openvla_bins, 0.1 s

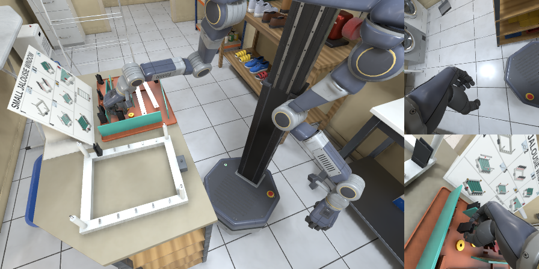R -369 -97 905, -4 45 89, -99 11 -10, 16, tips 15 25 125, 15 68 126, 7 43 74, -10 40 65, -21 39 59. L 456 323 836, 25 33 91, 57 -81 14, 38, tips 15 -20 124, 21 -73 125, 4 -74 125, -12 -74 122, -28 -76 110. Base. Camera 1547, 1 -64 -77

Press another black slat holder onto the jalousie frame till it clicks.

128 128 128 128 128 128 25 128 129 128 128 126 128 128 128 128 128 128 128 128 128 128 128 128 128 128 128 128 102 128 128 128 128 128 128 128 128 128 128 128 128 128 128 128 128 128 128
